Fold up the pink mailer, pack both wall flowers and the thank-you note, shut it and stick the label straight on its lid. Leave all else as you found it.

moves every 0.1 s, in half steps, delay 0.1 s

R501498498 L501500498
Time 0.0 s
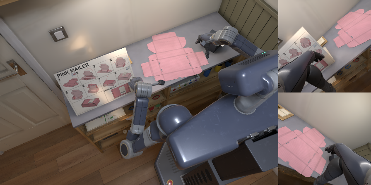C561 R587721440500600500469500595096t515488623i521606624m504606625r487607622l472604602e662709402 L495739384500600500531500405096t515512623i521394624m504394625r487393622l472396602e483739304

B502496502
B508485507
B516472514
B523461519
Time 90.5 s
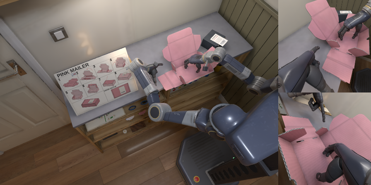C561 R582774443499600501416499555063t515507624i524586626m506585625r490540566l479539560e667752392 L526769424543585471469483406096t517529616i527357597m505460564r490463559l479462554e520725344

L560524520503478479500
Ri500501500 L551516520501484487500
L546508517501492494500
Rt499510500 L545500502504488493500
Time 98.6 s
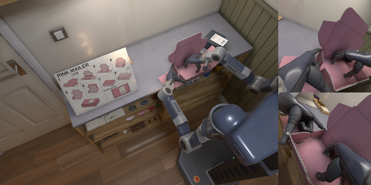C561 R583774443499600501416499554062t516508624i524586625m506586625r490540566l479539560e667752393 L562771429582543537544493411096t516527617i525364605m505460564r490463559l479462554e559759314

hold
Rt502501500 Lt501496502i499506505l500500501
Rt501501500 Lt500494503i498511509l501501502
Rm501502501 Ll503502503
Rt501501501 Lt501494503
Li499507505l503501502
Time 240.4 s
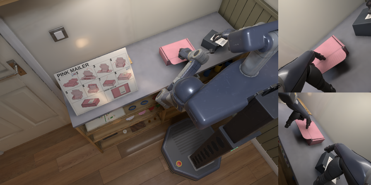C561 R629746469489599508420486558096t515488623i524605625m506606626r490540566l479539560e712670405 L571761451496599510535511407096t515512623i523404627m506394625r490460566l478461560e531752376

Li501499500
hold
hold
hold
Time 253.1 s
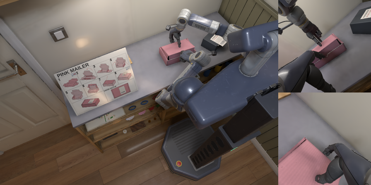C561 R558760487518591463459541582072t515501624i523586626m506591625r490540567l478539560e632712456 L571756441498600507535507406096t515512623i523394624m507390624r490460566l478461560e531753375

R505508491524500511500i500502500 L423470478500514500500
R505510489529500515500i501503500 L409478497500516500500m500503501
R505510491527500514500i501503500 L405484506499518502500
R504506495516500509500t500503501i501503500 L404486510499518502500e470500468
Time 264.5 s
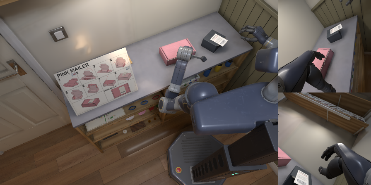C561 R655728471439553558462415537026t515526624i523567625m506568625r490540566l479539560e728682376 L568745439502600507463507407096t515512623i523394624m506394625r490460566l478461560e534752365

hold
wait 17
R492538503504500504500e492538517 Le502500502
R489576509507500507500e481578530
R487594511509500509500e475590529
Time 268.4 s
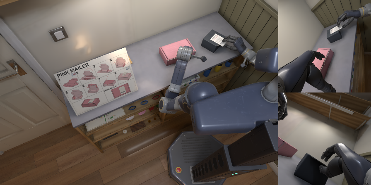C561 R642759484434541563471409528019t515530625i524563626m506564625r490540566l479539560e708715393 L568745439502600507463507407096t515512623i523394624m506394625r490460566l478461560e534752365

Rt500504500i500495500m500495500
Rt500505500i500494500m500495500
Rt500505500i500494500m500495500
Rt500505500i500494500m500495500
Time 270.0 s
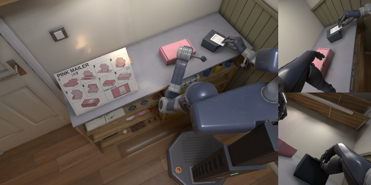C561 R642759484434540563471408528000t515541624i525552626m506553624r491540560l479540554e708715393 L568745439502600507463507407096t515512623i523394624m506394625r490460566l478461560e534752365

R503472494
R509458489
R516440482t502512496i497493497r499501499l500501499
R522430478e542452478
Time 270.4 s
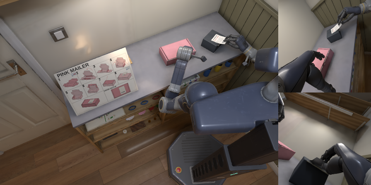C561 R643752483434541563471409528000t515541623i525551625m506553625r491541557l479540552e711712391 L568745439502600507463507407096t515512623i523394624m506394625r490460566l478461560e534752365

R533436466505500506500e539460474
R542450457509498511500r500501499l500501499e536480462
R531470469509498507500e521496474
R511488487e505498493
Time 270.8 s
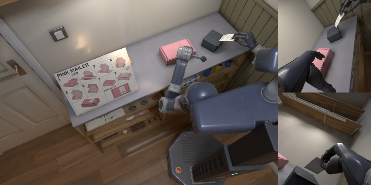C561 R649741477433536564474407525000t515541624i523552625m506553625r490542557l478541551e721704384 L568745439503600506463507407096t515512623i523394624m506394625r490460566l478461560e534752365

hold
hold
R498498498500500502500
hold
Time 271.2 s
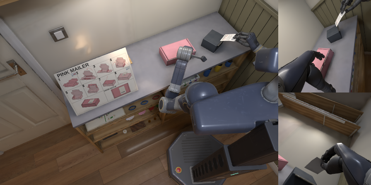C561 R651739475432534565475406523000t515541624i523552625m506553625r490542556l478542551e721703383 L568745439502600506463507407096t515512623i523394624m506394625r490460566l478461560e534752365

R500498498
hold
hold
hold
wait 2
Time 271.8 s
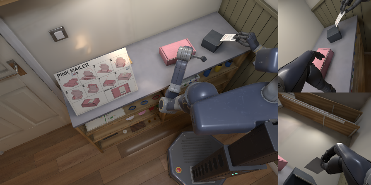C561 R651739475432534565476406523000t515541624i523552625m506553625r490542556l478542551e721704383 L568745439502600507463507407096t515512623i523394624m506394625r490460566l478461560e534752365

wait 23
R457502496500506500500 L470500525502494500500t500488502i500512502m500507500
R415504493502514500500 L443502554502486500500t500485502i500515502m500512500
R395506493502516500500e474560503 L430504564502484498500t500492501i500508501m500512500
R397504495500516500500e466564504 L432504563502486498500t500496500i500504500m500505500
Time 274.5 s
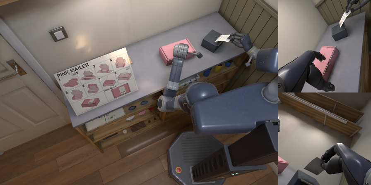C561 R639740475436533569478406524000t515541624i523552625m506553625r490542556l478542551e720709382 L561745447502600507469507405081t515501625i523406626m506402625r490460566l478461560e532751367

R399504493500516500500e456574503 L432502561502484500500t500497500i500502500m500505500
R402504490502516500500e444582500 L434502561504484500500t500491501i500504501l501500499
R401504492502516502500e432582501 L434502561504484500500t500498500i500502500l501500500
R401504492502518502500t503511496m500494497r500501500e420576502 L436502563502484500500t500490500i500505500m500505500l500500499
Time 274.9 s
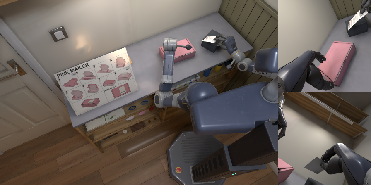C561 R618741475445533576481406527000t515541624i523552625m506553625r490542556l478542551e710725383 L546746461502600509480509402071t515495625i523409626m506409625r490460566l479461560e528746372

R401506492502518500500e412568505 L447504570502486502500t501478498i500511500m500511499r500500497l500500497
R401506494502516500500 L466508574504488502500t500499500i500499500m500501500r500499500l499500500
R401504494502516500500 L498512575504492500500t500510499m500496500r500500501l500500501
R403504494502516500500e400526521 L528514572502494500500t499516500
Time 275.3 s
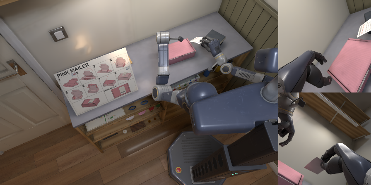C561 R596743474454532583485405528000t515541624i523552625m507553625r490543556l478542551e692740384 L536748477501600510490510401055t516484625i523414626m506415625r490460564l478461558e526740379

R405504492502516502500e400510529 L547514569r500500501
R405504492504516502500e397500531 L553514563
R408510489504514500500e400492527 L538510536
R420514488502510500500e410486520
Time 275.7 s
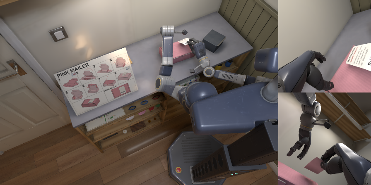C561 R575745473464531588488405529000t515541624i523552625m507553625r490543556l478542551e670744388 L545751492501600509492510401072t515497625i523410626m506409625r490460566l478461560e530733389

R440522486e431488511
R462528486
R485530488 L504498498
R501528488
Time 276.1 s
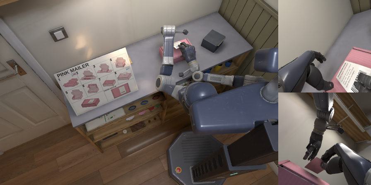C561 R563751471467531589489405529000t515541624i523552625m507553625r490543556l478542551e655742391 L545751492501599510492510401073t515497625i523410626m506409625r490460566l478461560e531733390

R507526487
R507522487
R505522489
R505520489
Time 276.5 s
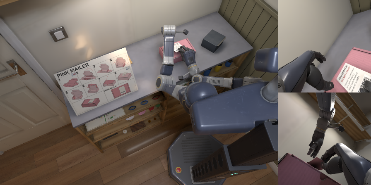C561 R564756469467531589489405529000t515541624i523552625m507553625r490543556l478542551e654743389 L545751492501599510492510401073t515497625i523410626m506409625r490460566l478461560e531733390

R503512494
hold
hold
hold
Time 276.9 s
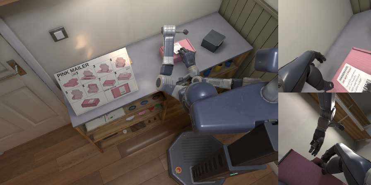C561 R564759468467531589489405529000t515541624i523552625m507553625r490543556l478542551e653744388 L545751492501599510492510401073t515497625i523410626m506409625r490460566l478461560e531733390

hold
hold
R504498500 L504496498
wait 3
R502498498500504500500
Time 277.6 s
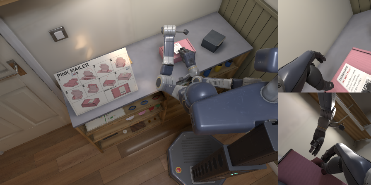C561 R564759468467531589489405529000t515541624i523552625m507553625r490543556l478542551e653744388 L546751492501599510492510401073t515497625i523410626m506409625r490460566l478461560e531733390

R500498498500506500500
R500498496500508500500m499493496
R500498498500508500500
hold
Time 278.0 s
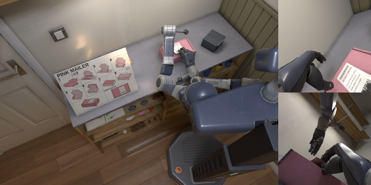C561 R564759468472531591490405530000t515541624i523552625m507553625r490543556l478542551e651744388 L546751492501599510492510401073t515497625i523410626m506409625r490460566l478461560e531733390

hold
hold
R504498498502498500500
R504498500502496500500
hold
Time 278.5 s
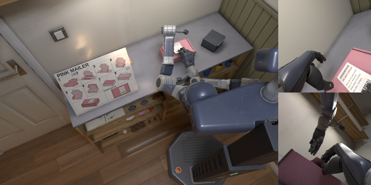C561 R564759468472531591490405529000t515541624i523552625m506552624r490543556l478542551e651744388 L546751492501599510492510401073t515497625i523410626m506409625r490460566l478461560e531733390

hold
hold
L535506510
L565516523
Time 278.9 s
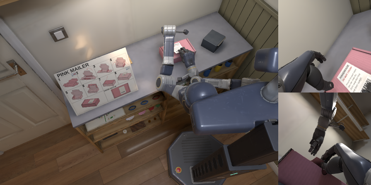C561 R564759468471531591490405529000t515541624i523552625m506552624r490543556l478542551e651744388 L546751492501599510492510401073t515497625i523410626m506409625r490460566l478461560e531733390

L565528523
L548536517
L527534507
L508524499
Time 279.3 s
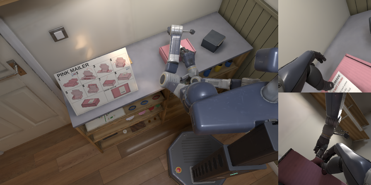C561 R564759468471531591490405529000t515541624i523552625m506552624r490543556l478542551e651744388 L558757497501600510492510401073t515497625i523410626m506409625r490460566l478461560e537732393

L500514496
hold
Lt500499500
hold
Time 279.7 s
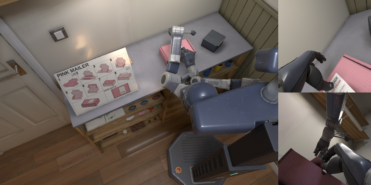C561 R564759468471531591490405529000t515541624i523552625m506552624r490543556l478542551e651744388 L559759497501599510492510401073t515498624i523410626m506409625r490460566l478461560e538732393

Rt502508497i499494498m499496498 Lt501498500
Rt501503499i500498499m500499499
Rt500499500i500501500m500501500
Rt500498500i500502500m500502500 Lt501497500
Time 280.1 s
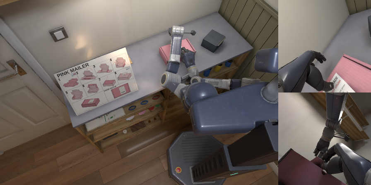C561 R564759468471530591490405529000t515541624i524552626m506552624r490543556l478542551e651744388 L559759497501600510492510401073t515498624i523410626m506409625r490460566l478461560e538732393

Rt500497500i500503500m500503500
Rt500496500i500505500m500505500
Rt500489500i500511500m500510501r500500503l500498504 Lt501497501
Rt500488500r500499504l500499503
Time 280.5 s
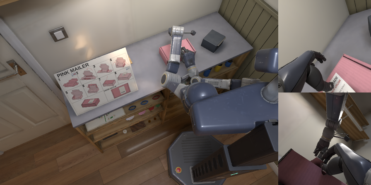C561 R564759468471530591490405529003t515538624i524555625m506556624r490543556l478542551e651744388 L559759497501600510492510401073t515498624i523410626m506409625r490460566l478461560e538732393

Rt500488500r500498507l501498506
R502504496498500500500t500488500 Lt501497501
Rt500488501m500501500r499500503l500500503 Lt501496501
Rt500488501r500500502l500500502
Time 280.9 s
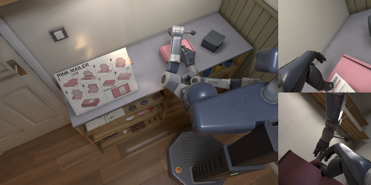C561 R564758469471530591491405529017t515532623i524565625m506564625r490541562l479539556e651743388 L559759497501600510492510401073t515498624i523410626m506409625r490460566l478461560e538732393

Rt499487502r500500502l500500502
R502508496r500499503
R502508496t499486502r500499501
R502506496r500499501 Lt501496500
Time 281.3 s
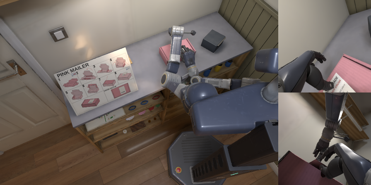C561 R564757468471530591491405529019t515530623i524565625m506565625r490541565l479539559e651743388 L559759497501600510492510401073t515498625i523410626m506409625r490460566l478461560e538732393

R504504496t500487502
R503502494
R503502494
R503504494t499491501 Lt501495500
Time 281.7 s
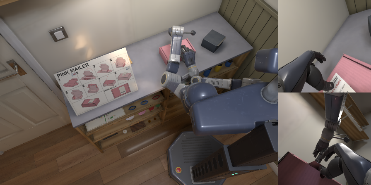C561 R564757468471531591491405529024t515526625i524565625m506565625r490540566l479539559e652744388 L559759497501600509492510401073t515498624i523410626m506409625r490460566l478461560e538732393

R503504494t499493501
R503504492t499495500
R505506489t499496500
R505504489t499497500e504500502
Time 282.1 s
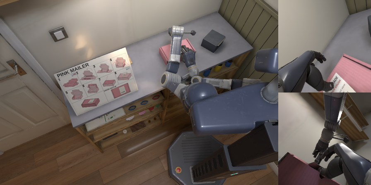C561 R565756468471531591491405529026t515523625i524565625m506565625r490540566l479539559e652744387 L559759497501600509492509401073t515498624i523410626m506409625r490460566l478461560e538732393

R505504491t499497500 Lt501494501
R503502494t499498500
R504502496
R504502496t499499500
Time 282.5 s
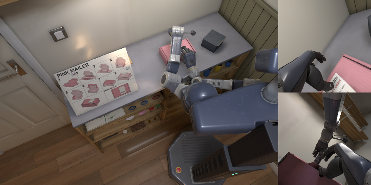C561 R565757466471531591490405529025t515525625i524565625m506565625r490540566l479539559e654744387 L559759497501600510492510401073t515498624i523410626m506409625r490460566l478461560e538732393

R503502494t500499500
R503500494t500499500
R504500496t500499501 Lt501494501
R504500496t500500501
